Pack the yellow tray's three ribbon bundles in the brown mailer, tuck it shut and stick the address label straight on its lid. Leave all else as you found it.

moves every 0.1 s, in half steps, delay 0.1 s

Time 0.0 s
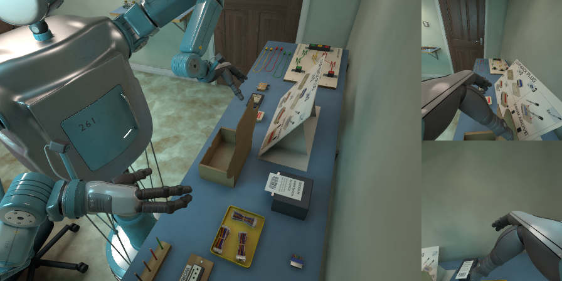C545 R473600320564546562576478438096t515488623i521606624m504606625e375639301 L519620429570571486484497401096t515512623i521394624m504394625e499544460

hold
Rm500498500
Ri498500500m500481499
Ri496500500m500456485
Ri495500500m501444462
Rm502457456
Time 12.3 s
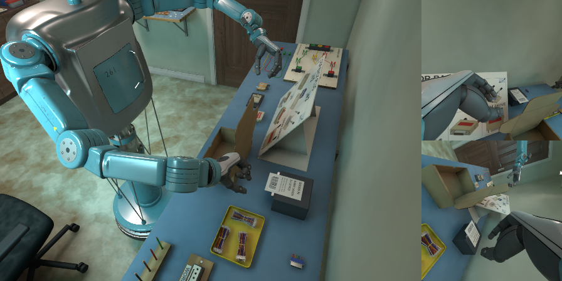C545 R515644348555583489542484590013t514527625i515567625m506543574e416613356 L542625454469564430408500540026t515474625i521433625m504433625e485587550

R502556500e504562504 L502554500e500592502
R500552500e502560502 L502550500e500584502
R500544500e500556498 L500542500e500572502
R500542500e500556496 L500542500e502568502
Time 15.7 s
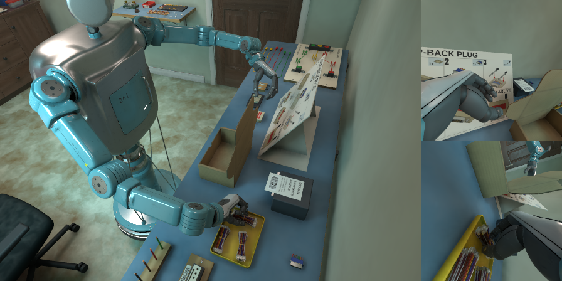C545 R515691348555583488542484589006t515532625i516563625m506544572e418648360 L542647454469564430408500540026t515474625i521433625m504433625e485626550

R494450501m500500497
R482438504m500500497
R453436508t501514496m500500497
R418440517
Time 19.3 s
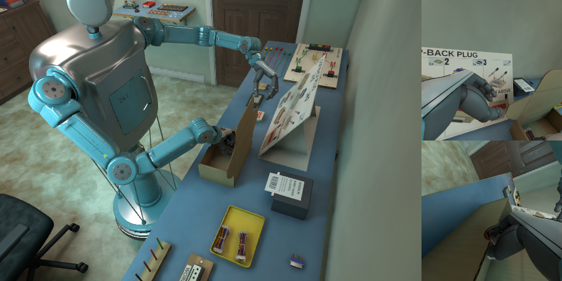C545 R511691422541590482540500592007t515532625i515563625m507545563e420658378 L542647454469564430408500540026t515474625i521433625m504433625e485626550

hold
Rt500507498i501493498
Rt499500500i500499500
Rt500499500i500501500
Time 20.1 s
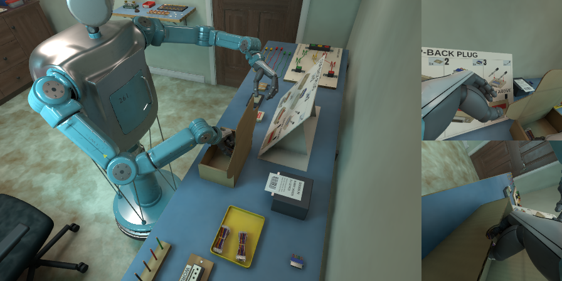C545 R511692422540590482540500591011t515529625i515566625m507545563e420658378 L542647454469564430408500540026t515474625i521433625m504433625e485626550

Rt500497500i500501500m500499505
Rm500499506
Rm500500506
R500488500m500498504
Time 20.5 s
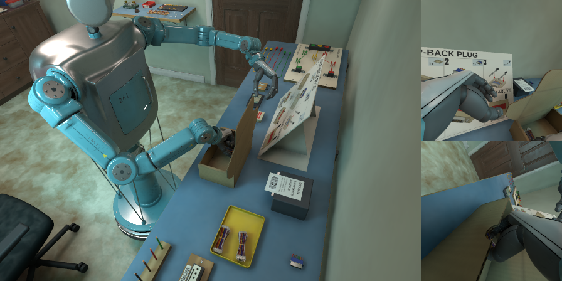C545 R511691422540590482540500591014t515526625i515568625m507544568e420658378 L542647454469564430408500540026t515474625i521433625m504433625e485626550

R500470500m500499504
R500448500m500499504
R500430500
R495412491500502500500
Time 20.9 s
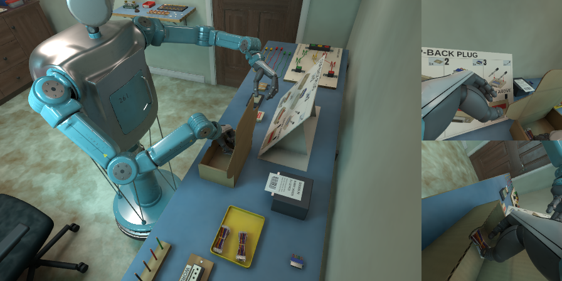C545 R511682422541590482540500591014t515526625i515568625m507542573e422656377 L542647454469564430408500540026t515474625i521433625m504433625e485626550

R484400476500506500500m499501501e515464465
R472398457502516502500e505458446 L500500500
R460402436504526502500m500501501
R455408422506534503500
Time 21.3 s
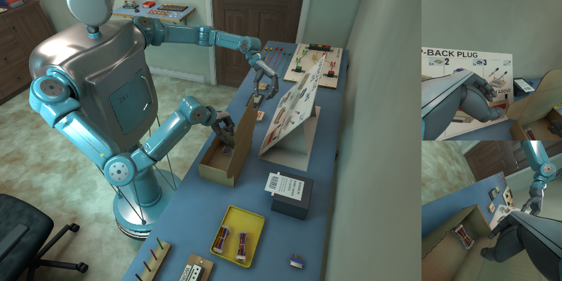C545 R505661413538590479550499587014t515526625i515568625m506543573e423648367 L542647454469564430408500540026t515474625i521433625m504433625e485626550

R454412415508540505500
R458418408508546505500
R463424398508550505500
R474442389510552505500
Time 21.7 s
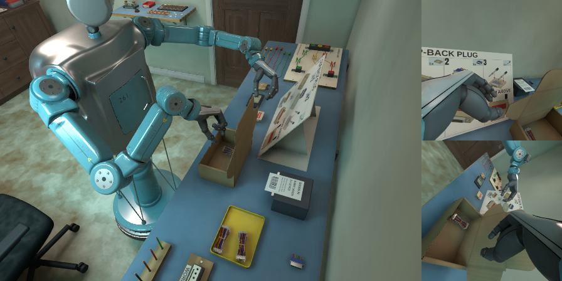C545 R496643394528592474575496566014t515526625i515567625m507543574e420643357 L542647454469564430408500540026t515474625i521433625m504433625e485626550

R487464378510554505500
R505496376508554505500
R525526378508554505500
R541552387508554505500
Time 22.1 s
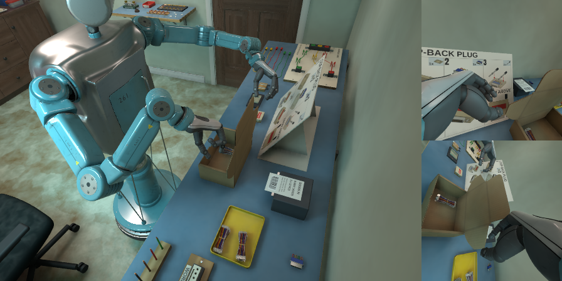C545 R496641368514595472594496533014t515526625i515567625m507543574e416640351 L542647454469564430408500540026t515474625i521433625m504433625e485626550

R550568394508552503500
R555576401506550503500
R555578403506546503500
R553572404506540503500
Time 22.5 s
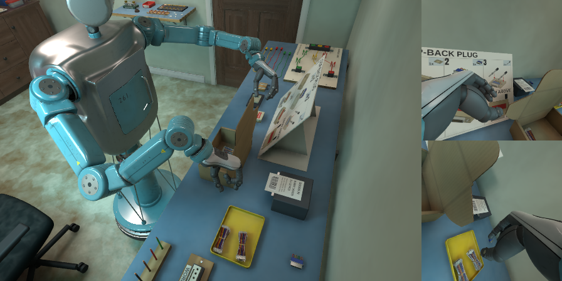C545 R507656347501597475600498497014t515526625i515567625m507543574e418640354 L542647454469564430408500540026t515474625i521433625m504433625e485626550

R547564402504534502500
R536546411502528500500
R521524430500518500500
R510508455500508500500
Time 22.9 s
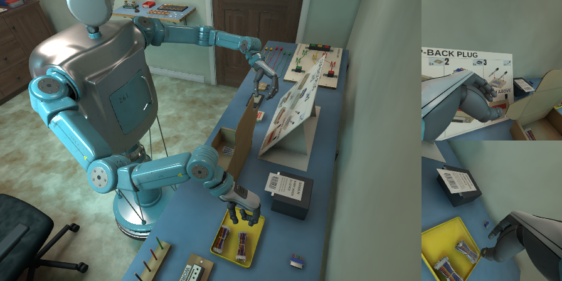C545 R514666329494598479597500476014t515526625i515567625m507543574e424635356 L542647454469564430408500540026t515474625i521433625m504433625e485626550

R504502480
R502502496498500498500
hold
hold
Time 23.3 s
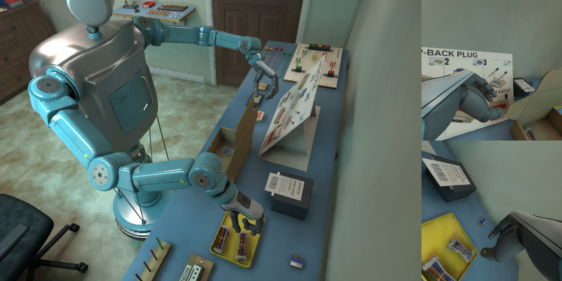C545 R514666326495597478597500475014t515526625i515567625m507543574e425634356 L542647454469564430408500540026t515474625i521433625m504433625e485626550

R498522502500498500500
R494548501500496500500
R490570503500494500500
R490580503500492500500
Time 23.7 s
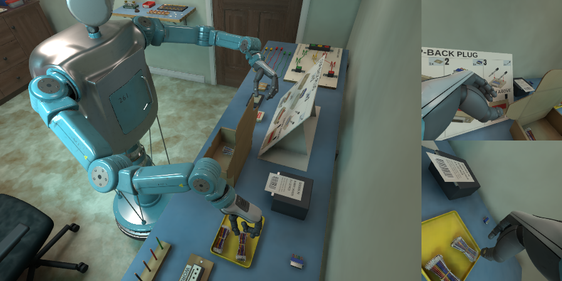C545 R513674327495597478597499477014t515526625i515567625m507543574e423638357 L542647454469564430408500540026t515474625i521433625m504433625e485626550

R494578501
R498568502
R502552502
R500538500
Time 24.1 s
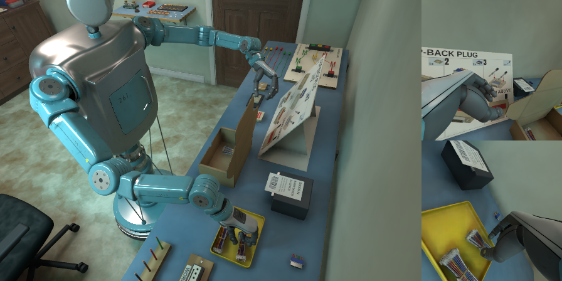C545 R513689327496597478598500480014t515526625i515567625m507543574e421643359 L542647454469564430408500540026t515474625i521433625m504433625e485626550

R500518498
R500506500
hold
hold
Rt501507499i500495500
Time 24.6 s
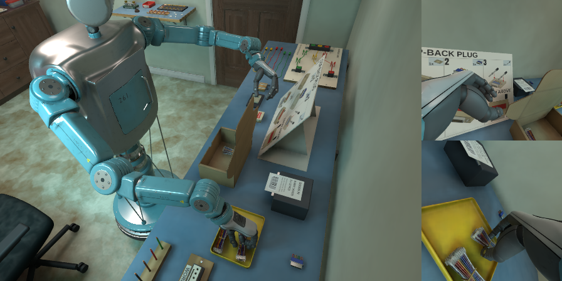C545 R513691327496597478598500480014t515526625i515567625m507543574e421643360 L542647454469564430408500540026t515474625i521433625m504433625e485626550

hold
Ri500495500
Rt500501500i500498500
Rt500504499i501494498m500500499
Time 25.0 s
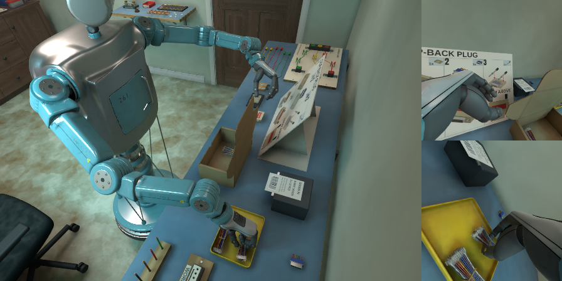C545 R513691327496597478598500480008t515531624i515564626m507543574e421643360 L542647454469564430408500540026t515474625i521433625m504433625e485626550

Rt501509497i502489496m500500497
Rt501513496i502487496
Rm500500497
R500488500m500500497
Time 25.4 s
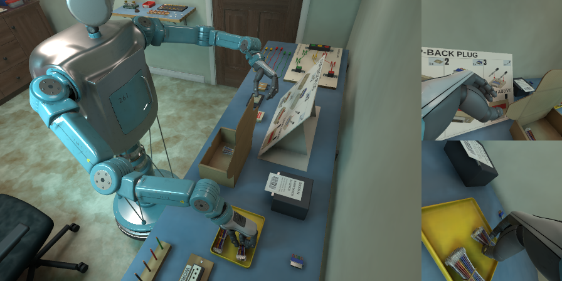C545 R513691327496597478598500480006t515532624i516562625m507544571e421643360 L542647454469564430408500540026t515474625i521433625m504433625e485626550

R500466500m500500497
R491446505500498500500m500500497
R478436516500494500500
R452438538500486500500m500500497
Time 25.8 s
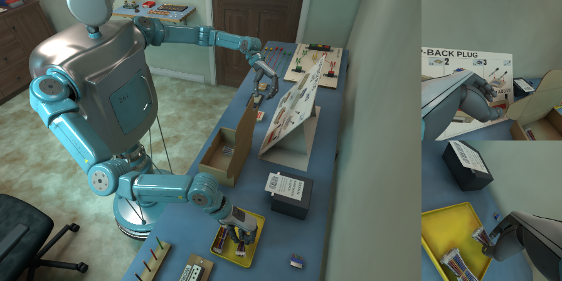C545 R511681328497597478598499482006t515532624i516562625m507544568e419643357 L542647454469564430408500540026t515474625i521433625m504433625e485626550

R422444563500474500500
R402452583500462502500
R395456593500452502500m500500497
R398462599500446502500e411506466
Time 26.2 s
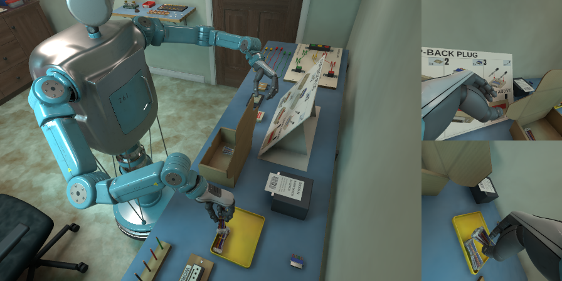C545 R493670344503597476600499506006t515532624i516562625m507544565e401649350 L542647454469564430408500540026t515474625i521433625m504433625e485626550

R404464606500442502500
R419470615502440502500m500501499
R442476625502438502500
R482486629502438502500
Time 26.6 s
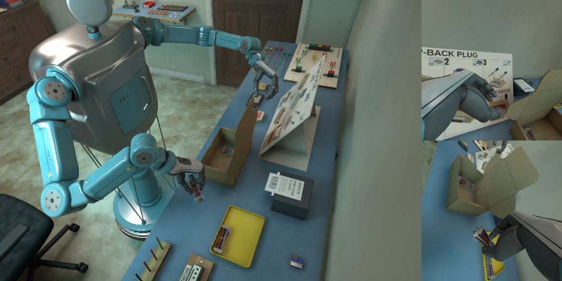C545 R476664367512597479588499547007t515532624i516562625m507544563e389649345 L542647454469564430408500540026t515474625i521433625m504433625e485626550

R533498626500438502500
R574510615500440500500
R597516601502444500500
R600516596502452500500
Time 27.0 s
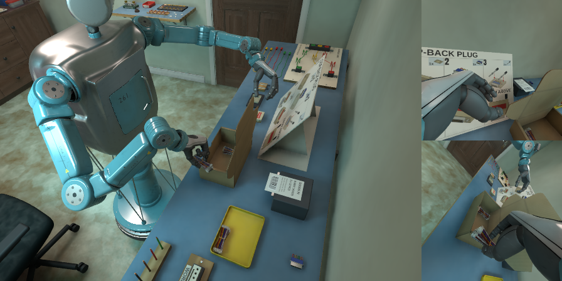C545 R488665391519597485561500579007t515532624i516562625m507545563e408649353 L542647454469564430408500540026t515474625i521433625m504433625e485626550

R595514597500460500500
R574508591500470498500
R543500574500482498500
R518496548500492498500
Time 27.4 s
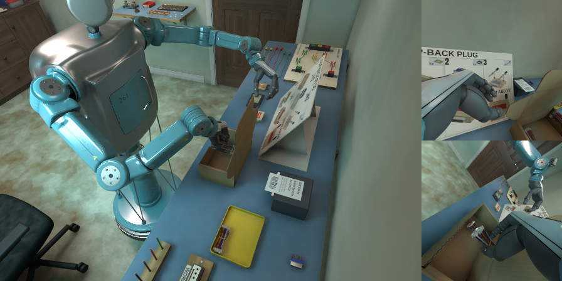C545 R503667410522597490542500591007t515532624i516562625m507545563e425646366 L542647454469564430408500540026t515474625i521433625m504433625e485626550

R504496522
hold
R500500500
hold
R502504498
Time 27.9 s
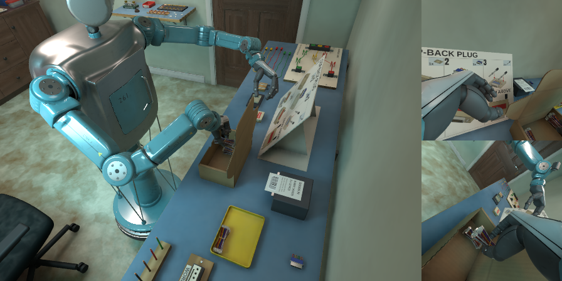C545 R504666413523597490541500591007t515532624i516562625m507545563e426646367 L542647454469564430408500540026t515474625i521433625m504433625e485626550

R508526497
R515552493
R513570493
R508578497
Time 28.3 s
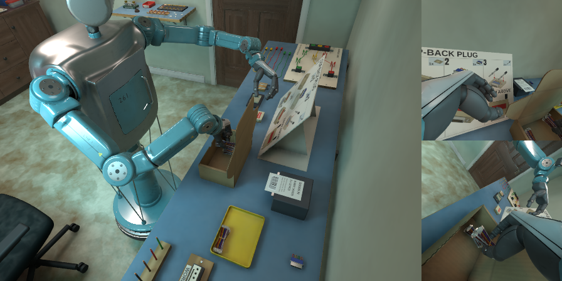C545 R506673412522597490541500591007t515532624i516562625m507545563e425648369 L542647454469564430408500540026t515474625i521433625m504433625e485626550

R502574498
R500564500
R500548500
R500534500
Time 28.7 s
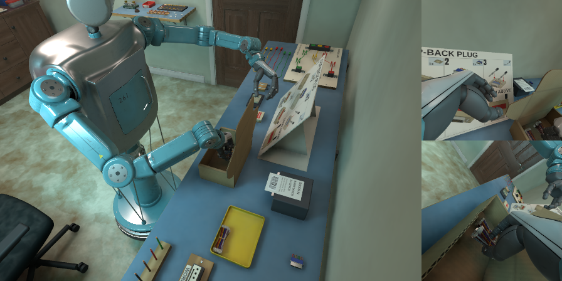C545 R506688411522597490541500591007t515532624i516562625m507545563e422652371 L542647454469564430408500540026t515474625i521433625m504433625e485626550

R500518500
hold
hold
hold
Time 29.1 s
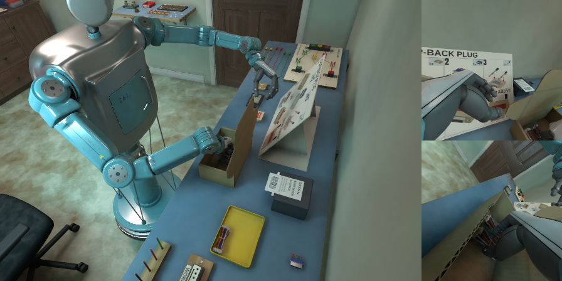C545 R506691411523597490541500591007t515532624i516562625m507545563e422653371 L542647454469564430408500540026t515474625i521433625m504433625e485626550

hold
Rt501506498i501494498
Rt500499500i500499500
Ri500501500
Rt500499500i500502500
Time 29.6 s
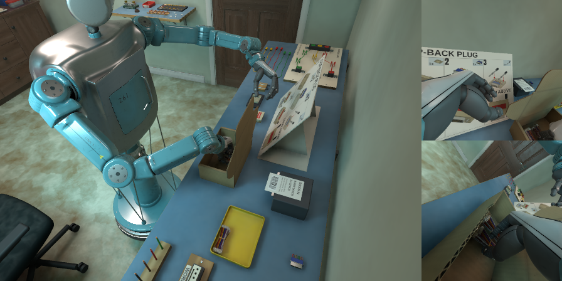C545 R506691411523597490541500591009t515530624i515563625m507545563e422653371 L542647454469564430408500540026t515474625i521433625m504433625e485626550

Rt500498500i500502500
Ri500502500
Rt500498500i500502500
Rt500498500m500499505
R500490500m500499506
R500472500i500501500m499500507
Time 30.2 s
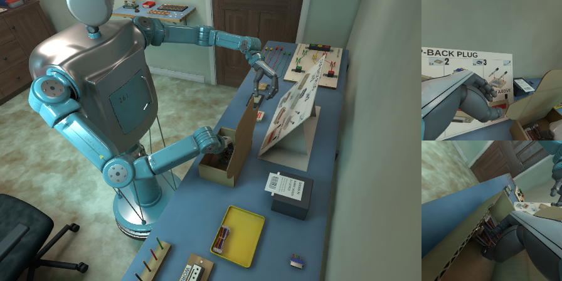C545 R506691411523597490541500591013t515527624i515566625m507544565e422653371 L542647454469564430408500540026t515474625i521433625m504433625e485626550

R500448500m500500502
R500428500m500500502
R495408493500502500500m500500502
R488394483500508500500m499501503
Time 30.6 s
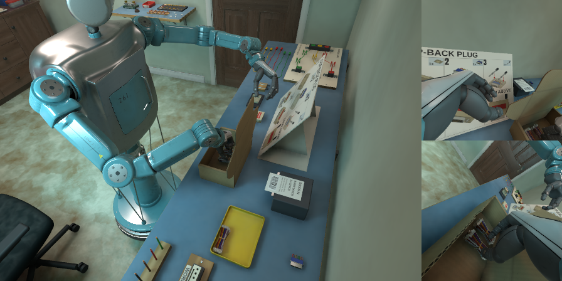C545 R506679411523597490541500591014t515527624i515567625m507544569e424649369 L542647454469564430408500540026t515474625i521433625m504433625e485626550

R479388468498520500500m500500502
R468388455496534500500m500500502
R463390440494546499500m500500502
R462394430494554499500m500500502e495466463
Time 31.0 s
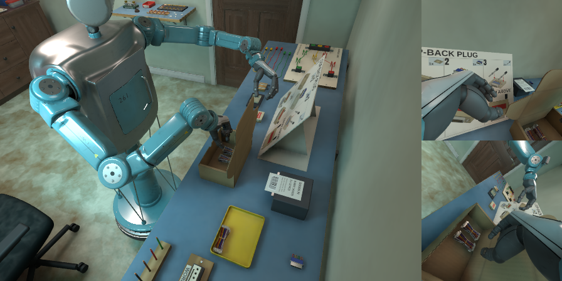C545 R501656403521596484557501582014t515527624i516567625m506544572e424641361 L542647454469564430408500540026t515474625i521433625m504433625e485626550

R465408418494560497500e493466465
R471426403492564497500e489466465
R480460392492566497500m500500501
R493500385492566497500
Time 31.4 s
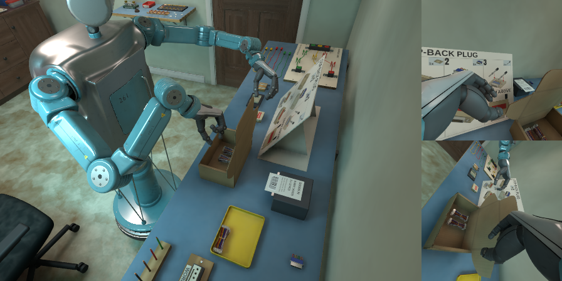C545 R494638385514595472586503550014t515527624i516567625m506544574e421635353 L542647454469564430408500540026t515474625i521433625m504433625e485626550

R507540386492566499500
R516566391492566499500
R522582398492564497500
R523588400492560497500
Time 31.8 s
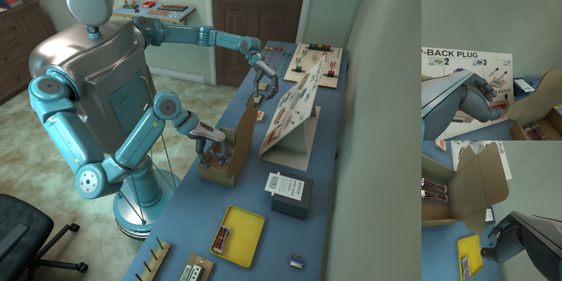C545 R495647361499593464600503504014t515527624i516567625m506544574e416638351 L542647454469564430408500540026t515474625i521433625m504433625e485626550

R521584400492554497500
R519576401492546497500
R514558411494536497500
R507534428496522498500
